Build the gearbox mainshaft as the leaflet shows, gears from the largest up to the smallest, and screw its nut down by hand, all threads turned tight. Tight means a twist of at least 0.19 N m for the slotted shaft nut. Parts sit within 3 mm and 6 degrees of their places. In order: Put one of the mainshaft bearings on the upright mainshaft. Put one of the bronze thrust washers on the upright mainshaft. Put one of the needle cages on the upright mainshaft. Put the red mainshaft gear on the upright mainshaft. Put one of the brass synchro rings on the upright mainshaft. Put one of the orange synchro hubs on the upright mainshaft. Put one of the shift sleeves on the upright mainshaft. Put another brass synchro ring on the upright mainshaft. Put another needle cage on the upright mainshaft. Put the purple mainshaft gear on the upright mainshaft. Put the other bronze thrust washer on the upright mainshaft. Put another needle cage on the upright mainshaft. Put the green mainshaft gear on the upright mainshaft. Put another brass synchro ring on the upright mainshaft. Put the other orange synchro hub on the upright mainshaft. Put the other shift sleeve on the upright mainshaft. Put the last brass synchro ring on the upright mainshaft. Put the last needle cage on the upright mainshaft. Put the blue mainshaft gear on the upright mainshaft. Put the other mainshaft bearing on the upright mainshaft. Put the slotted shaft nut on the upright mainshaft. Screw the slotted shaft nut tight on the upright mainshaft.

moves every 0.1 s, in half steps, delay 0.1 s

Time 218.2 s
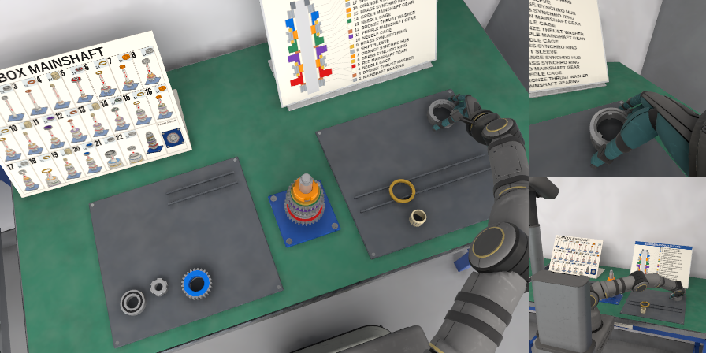C565 R597744399450581530553501585056t513493604i513585605m505536562e583679293

Ri500495500
Rt500503499i499500500
Rt500504500
Rt500502500i500497500
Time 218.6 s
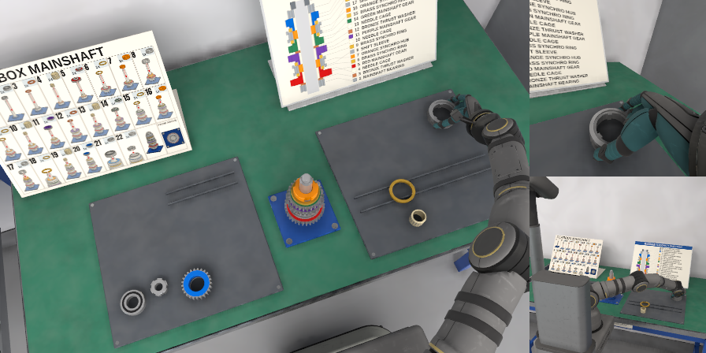C565 R597744399450581530553501585046t513499604i513579605m505536562e583679293

Rt500506501i500492501m500500499
Rt500509501i501488501m500500497
Rt500511501
Ri501490500m500500497
Rm500500497
hold
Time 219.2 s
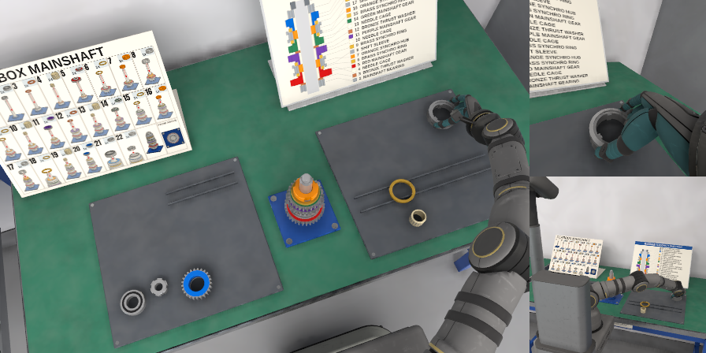C565 R597744399450581530553501585043t513501605i513576606m505537559e583679293

Rm500500497
hold
Rt501511500i500490500m500500497
R500496500t501514500i500488500
R498482500t502521499i501480499
